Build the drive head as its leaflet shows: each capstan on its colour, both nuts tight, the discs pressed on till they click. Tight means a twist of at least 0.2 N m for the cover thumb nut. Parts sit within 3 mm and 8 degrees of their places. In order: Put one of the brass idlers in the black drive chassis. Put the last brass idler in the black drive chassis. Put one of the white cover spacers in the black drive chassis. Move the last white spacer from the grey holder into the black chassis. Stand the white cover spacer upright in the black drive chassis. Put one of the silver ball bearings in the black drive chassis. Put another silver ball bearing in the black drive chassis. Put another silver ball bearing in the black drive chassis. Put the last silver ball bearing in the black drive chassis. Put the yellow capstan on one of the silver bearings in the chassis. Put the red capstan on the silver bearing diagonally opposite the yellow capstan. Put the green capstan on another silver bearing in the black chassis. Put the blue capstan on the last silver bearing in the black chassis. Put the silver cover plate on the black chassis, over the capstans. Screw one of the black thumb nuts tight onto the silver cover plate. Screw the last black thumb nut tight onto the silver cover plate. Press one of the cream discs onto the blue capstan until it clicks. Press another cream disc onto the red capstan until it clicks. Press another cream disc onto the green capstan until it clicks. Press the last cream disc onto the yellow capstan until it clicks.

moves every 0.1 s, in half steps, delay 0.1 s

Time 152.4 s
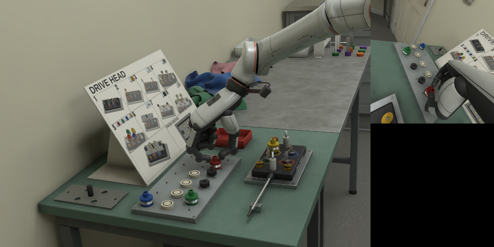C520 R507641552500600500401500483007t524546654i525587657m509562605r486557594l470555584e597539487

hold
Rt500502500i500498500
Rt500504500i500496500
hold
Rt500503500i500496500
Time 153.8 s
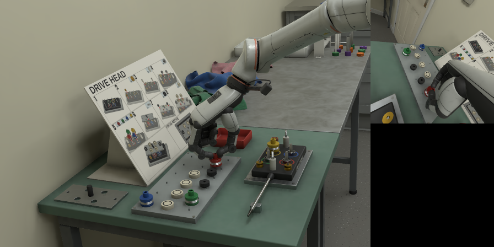C520 R507638552500600500401500483000t524552653i526581655m509562598r486557588l470557579e598538486

R574446482m500500496r500501496l500501497
R592454477498500501500
R603472475497500502500m500500496r499501496l500501497
R605488476
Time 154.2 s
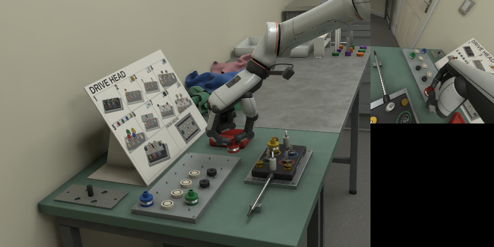C520 R522628549498600501401498483000t524552653i526581656m509562593r486558584l470558575e608533476

R605498476497500499500m500501497r499501497l500501498
R598500476497500499500
R577502480497500499500m500502499r500502499
R560504486
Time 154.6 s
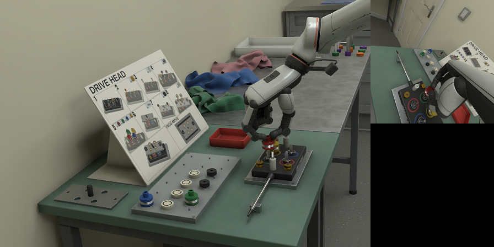C520 R543626544495600501401495484000t524552653i526581656m509563590r486559580l469559573e617530465

R533506493
R516506495
hold
R502500499
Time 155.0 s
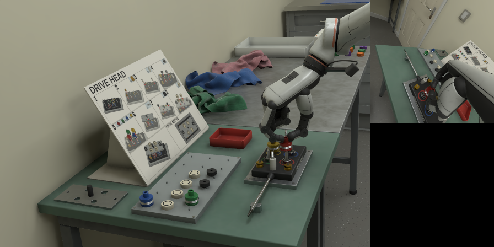C520 R552627542495600500401495484000t524552653i526581656m509564589r486560580l469559573e619529461

hold
R500500500
hold
hold
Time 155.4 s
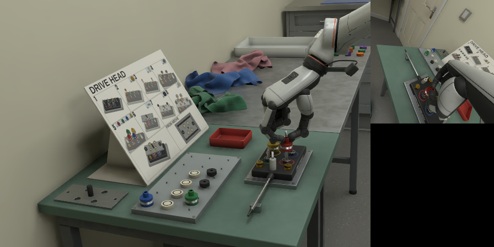C520 R552628542495600500401495484000t524552653i526581656m509564589r486560580l469559573e619529461

hold
hold
hold
R500500500
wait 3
R501500497501500502500
R501502497504500502500
R502504499
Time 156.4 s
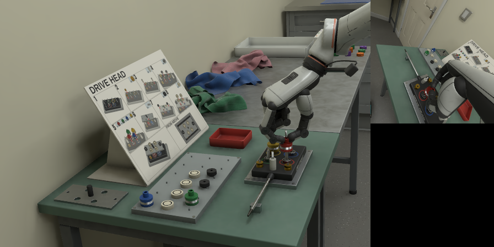C520 R552628542495600500401495484000t524552653i526581656m509564589r486560580l469559573e619529461

R501508497
R502510499
R500510500
R500510500
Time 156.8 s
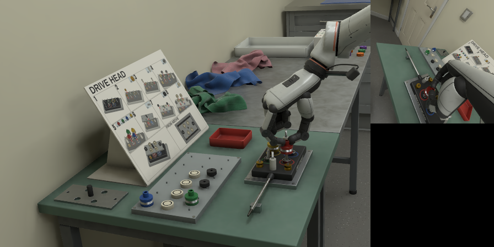C520 R552630542495600501402495483000t524552653i526581656m509564589r486560580l469559573e619529461

R499510498t503509497r500501499
R499510498
R502512499
R502512499
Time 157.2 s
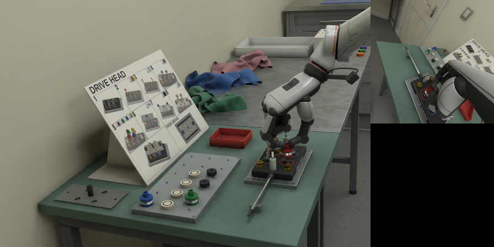C520 R552632542495600501401495484000t525552654i526581656m509564589r486561580l469559573e619529462

R499510498
R499510498
hold
hold
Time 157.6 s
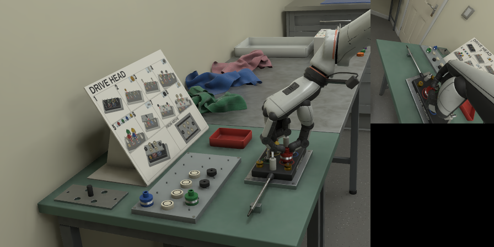C520 R552635542495600501401495484000t526552654i526581656m509564589r486561580l469559573e618530463

Rt501507497i501493497
R500498500t500503499i500497499
Rt500499500i500501500
R500498500
R501490497t500498500i500502500
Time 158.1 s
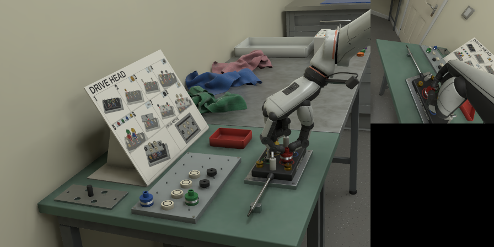C520 R552634542495600501401495484001t525551654i526582656m509564589r486561580l469559573e618530463

R499480498t500498500i500502500
R490470495t501497500i500502500
R478466488t500498500i500502500m500499503r500499502l500499502
R456472476i499502500m500499508r500499505l501497504
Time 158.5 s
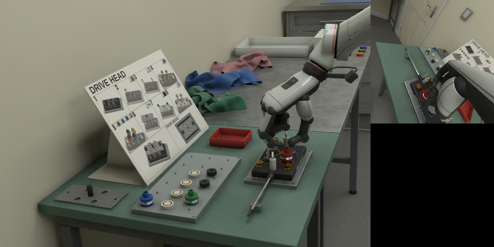C520 R551630541495600501401495484004t526549654i526585656m509564589r486561580l469559573e619529461

R435484465t499499500m500499508r500498505l501497508
R418494457501500497500m500500509r500498509l500499505
R410496450m500500503r500499506l500499503
R406498448500500500500m500500503r499501505l500500502
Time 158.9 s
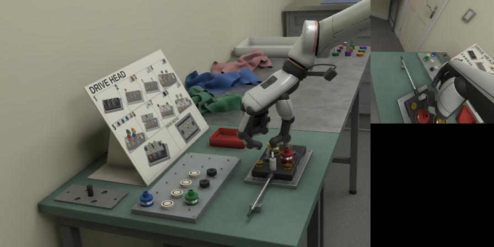C520 R536627533497600501401497483006t525547654i525587656m509562600r486558588l469556580e619529459

R406500448m499500503r500500503l501500502
R407500450501500502500t500500501r500500503l501500502
R404500449500500500500m500500503r500499502l501500502
R406506448m500500503r500499502l500500502
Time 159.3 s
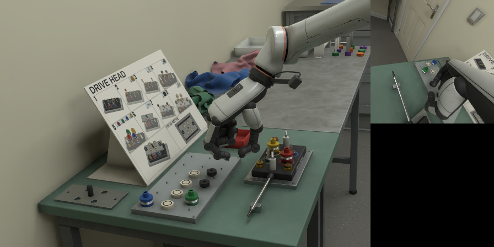C520 R515627522499600501401500483006t525547654i525587656m509562603r486558593l470556582e616529460

R407514450l500500502
R415528454499500503500
R425538460m500500501
R450536473
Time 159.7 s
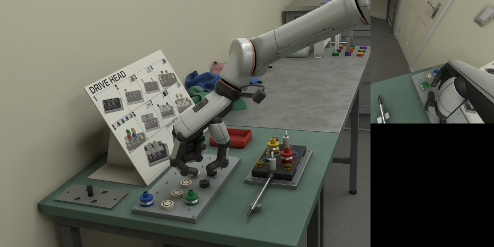C520 R496632511501600500401501483006t525547655i525587656m509562605r486557594l469556584e607531465

R470526483
R489512493
hold
hold
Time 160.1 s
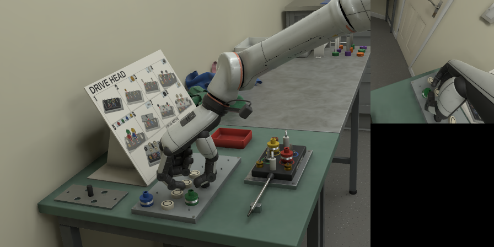C520 R490636508500600500401500483006t525547655i525587656m509562605r486557594l469556584e602532467

hold
R500500500500500500500
hold
hold
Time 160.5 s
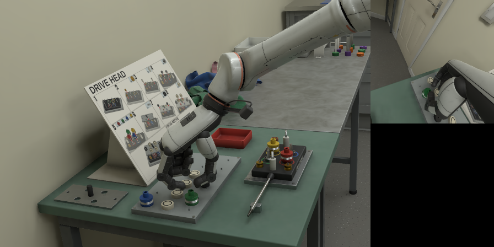C520 R490637508500600500401500483006t525547655i525587656m509562605r486557594l469556584e602532467

hold
hold
hold
R503498501
R504498500
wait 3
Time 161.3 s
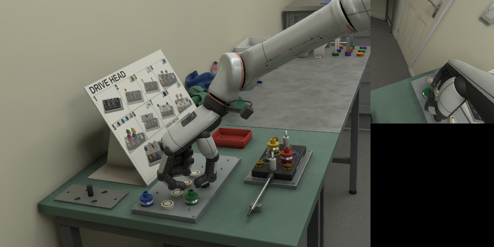C520 R490637508500600500401500483006t525547655i525587656m509562605r486557594l469556584e602532467

R502508499
R501520497
R501522497
R502516499
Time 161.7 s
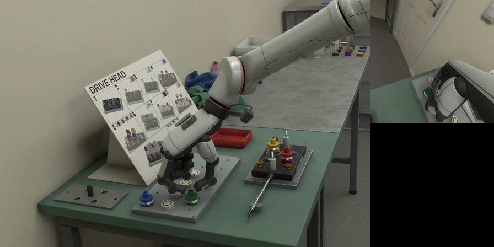C520 R490639508500600500401500483006t525547655i525587656m509562605r486557594l469556584e601532467

R502508499
hold
hold
Rt499503500i500497500
Rt499505500i500495500
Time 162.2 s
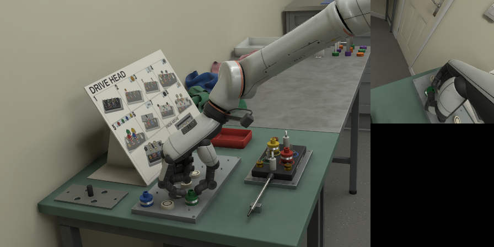C520 R490641508500600500401500483006t525547655i525587656m509562605r486557594l469556584e600533468

hold
Rt500499500i500495500
Rt500500499i500498499
Rt501504497i501495497m500500497r500500497l501500498
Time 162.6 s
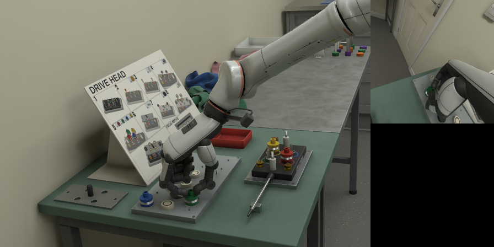C520 R490641508500600500401500483001t524550655i525582657m509562605r486557594l469556584e601533468

Rt502510496i502493496m500499495r500500496l501501496
Ri501494497r500500496
R503496501t501505499i501496499m500500495r500500496l501501496
R504486502t500503499i500497499m500500495r500500496l501501497
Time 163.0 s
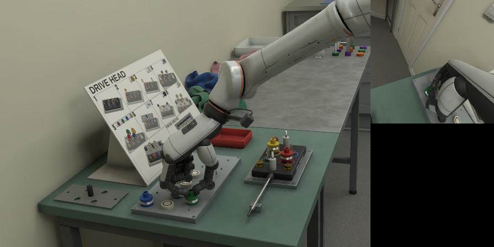C520 R490641508500600500401500483000t525552654i526581656m509561601r486557590l470557580e600533468

R508474505r500500496l501501497
R523458514m500500496r500501496l500501497
R541446528m500500496r500501496l500500497
R561446544498500501500t501504498m500500496r499501496l500501497
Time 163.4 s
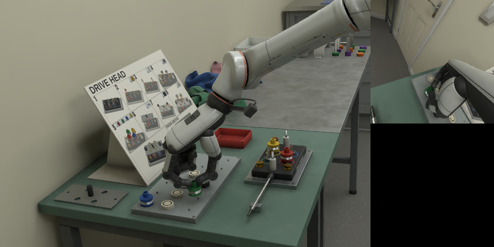C520 R493634510500600501401500483000t524552654i526582656m509561595r486557585l470558576e603532466

R575456555498500501500t501505498i501495498m500501496r499501496l500501497
R585472564498500501500t501506497i501494497
R588488565t501507497i501493497m500502498r500502498
R589498567t501508496i501492496l500500499
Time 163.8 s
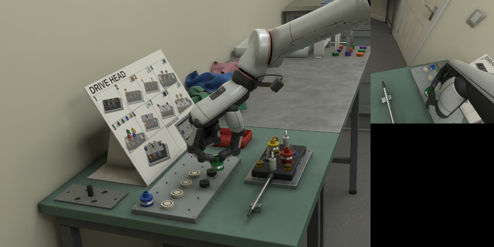C520 R509626522497600500401497483000t524552654i526581656m509562590r486558581l469559573e611530464

R588500565499500498500t502509496i502491496r500502499
R589500567m500501499r499502499
R585502564499498498500t502510496i502491496
R579506559500498500500t501510496
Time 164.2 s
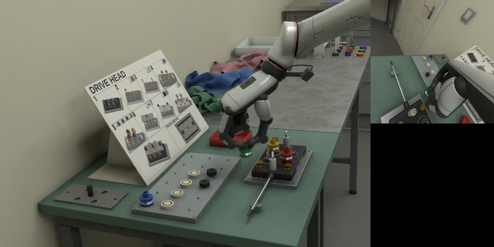C520 R525626535496600500402496483000t525552654i526581656m509564589r486560580l469559572e614530465

R569506549
R547506534
R527504521
R514502510
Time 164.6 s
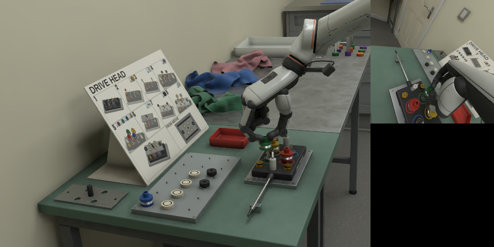C520 R540628546494600499402494482000t524552654i526581656m509564589r485561579l469559572e615530468

Rt502506498i501494497
Rt501503499i500496498
hold
hold
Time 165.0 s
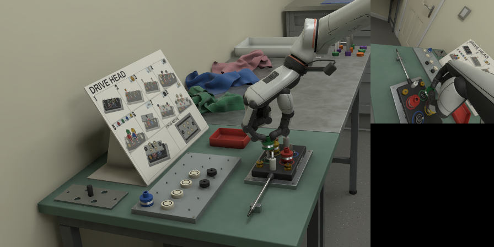C520 R541628547495600500402495482000t524552654i526581656m509564589r485561579l469559572e615531469

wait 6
R501500497
R500502496
R500504496
R501506497503500501500
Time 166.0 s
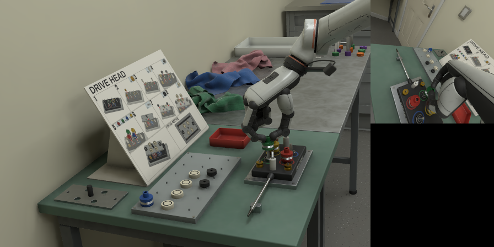C520 R541628547496600500402496482000t524551654i526581656m509564589r485561579l469559572e615531469

R502508499
R502510499
R502512499
R499510498
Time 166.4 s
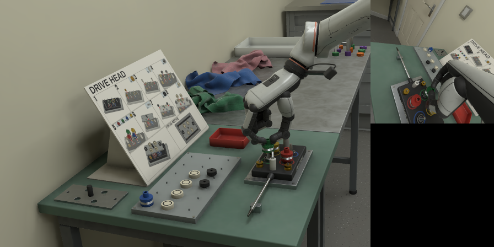C520 R541630547495600501402496482000t524551654i526581656m509564589r485561579l469559572e615531469

R499510498
R500510500
R502510499
R502510499
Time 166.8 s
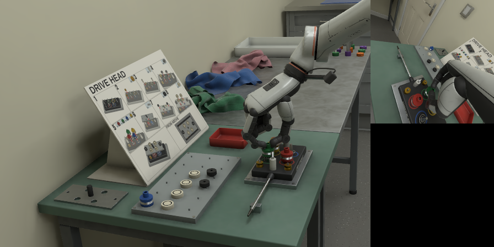C520 R541633547495600501402496482000t524551654i526581656m509564589r485561579l469559572e614531470

R500510500
R500506500
R501502497
Rt501506498i501495498
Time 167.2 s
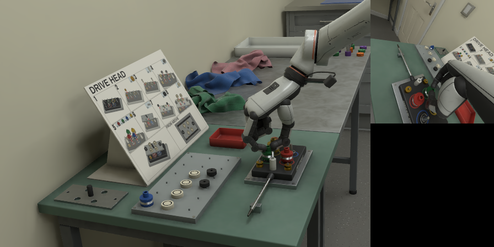C520 R541635547495600501402496482000t524551654i526581656m509564589r485561579l469559572e614531471

Rt501507497i501494497
Rt501508497i501493497
Rt501504499i501497499
R500498500t500499500i500500501
Ri500501500
Rt500498500i500502500
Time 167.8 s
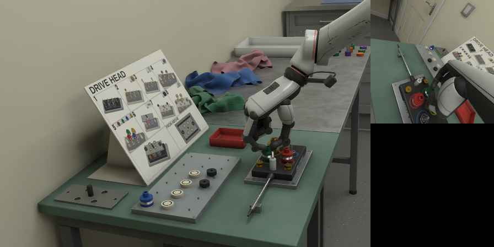C520 R541634547495600501402495482001t524551655i526581657m509564589r485561579l469559572e614531470

R502494499t500498500i499503500
R501484497t500497500i499503500
R495474496m500500501r500500501l500500501
R484464493i500502500m500499507r500500504l500499502
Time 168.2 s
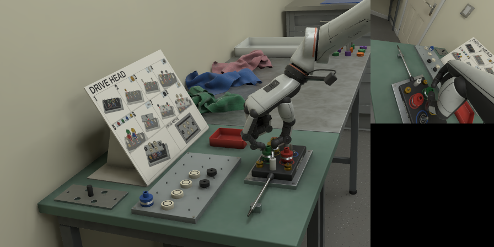C520 R541632546495600501402495482005t524548654i525585656m509564589r485561579l469559572e615531470

R467466485m500499508r500499506l501497507
R445476473m500500508r500497510l501498505
R427490466499500498500m500499505l501498507
R413502460m500500504r500499503l501499506
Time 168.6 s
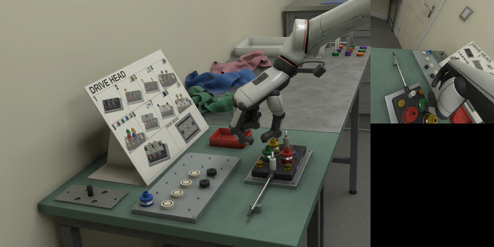C520 R532627542496600501402496482007t524547654i525586657m509563598r486558588l469557578e614530468

R407512457500500500500m500500503r500500503l501499505
R407514457m500500503
R404512456501500502500m500500503
R406512455m500500503r500499502
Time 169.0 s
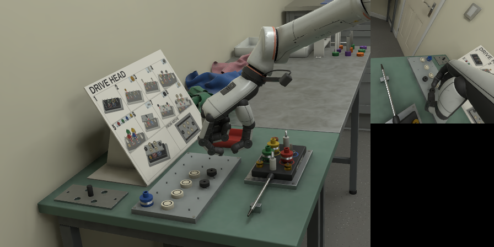C520 R512629533498600500402498482006t524547654i525587657m509563602r486558592l469555584e609531470

R403514455501500502500m500500503
R407514457
R404514456499502503500
R404512456499502503500
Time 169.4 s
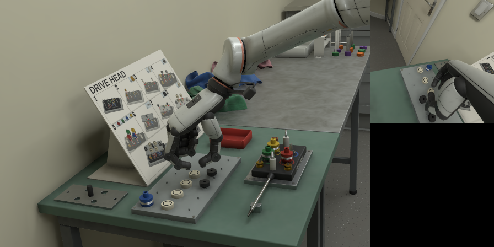C520 R491632524500600500402500482006t524547654i525587657m509562605r486557594l469555584e600534472

R410512458501500502500
R410510458
R419508461
R440506472
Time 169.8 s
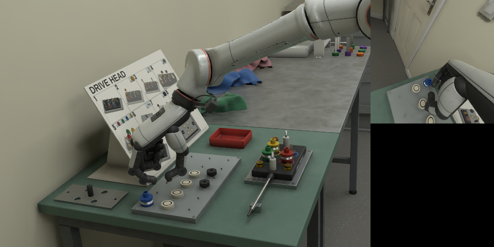C520 R471635514501600500402501483006t524547654i525587657m509562605r486557594l469555584e588538475

R462504481499500503500
R482502490
R493500497
hold
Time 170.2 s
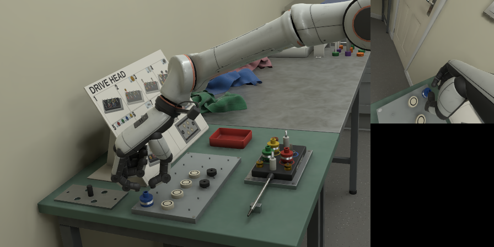C520 R463636511501600500402501483006t524547654i525587657m509562605r486557594l469555584e582541475

hold
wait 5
R503498501
hold
hold
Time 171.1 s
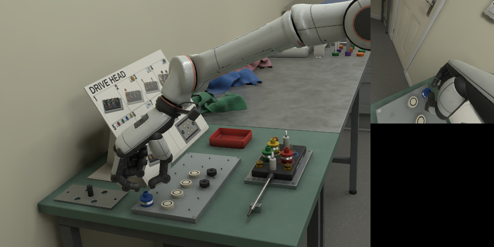C520 R463636511500600500402500483006t524547654i525587657m509562605r486557594l469555584e582541475

hold
R502510499
R502520499
R502522499
R502516499
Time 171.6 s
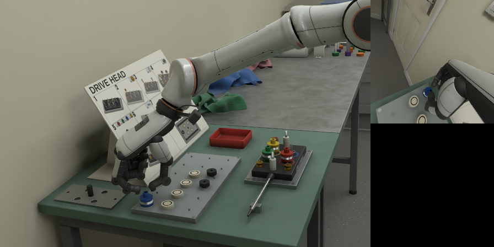C520 R463639511500600500402500483006t524547654i525587657m509562605r486557594l469555584e582542476

R502508499
hold
hold
Rt500505500i500495500
hold
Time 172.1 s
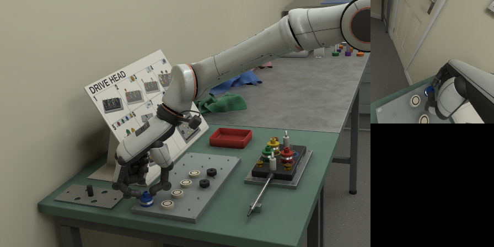C520 R463641511500600500402500483006t524547654i525586656m509562605r486557594l469555584e581542476

Ri500495500
Rt500498500i500495500
Rt500501499i500498499r500500499
Rt501505497i501495497m500500497r500501496l501501497
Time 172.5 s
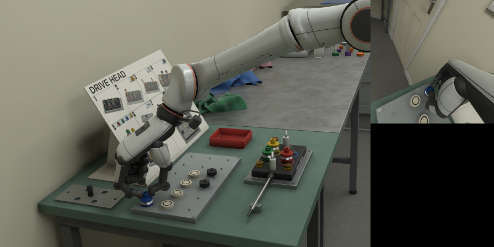C520 R463641511500600500402500483001t524550655i526582657m509562605r486557594l469555584e581542476

Rt502511495i502493495m500499495r500500496l501501496
Rt501507497i501496497r500500496
R502490499t501503499i500498499m500500495r500500496l501501496
R502478499m500500496r500500496
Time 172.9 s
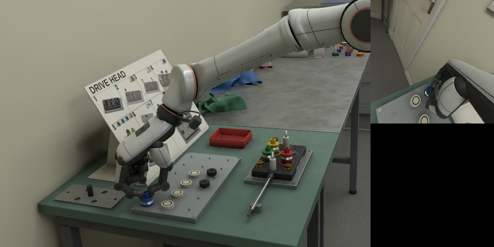C520 R463641511500600500402500483000t524551653i526581655m509562601r486557590l470556581e581542476

R507462503m500500496r500501496l501501497
R517446508i500496499m500500496r500501496l500501497
R536436515t500504499m500500496r500501496l500501497
R555432524m500500496r500501496l500501497
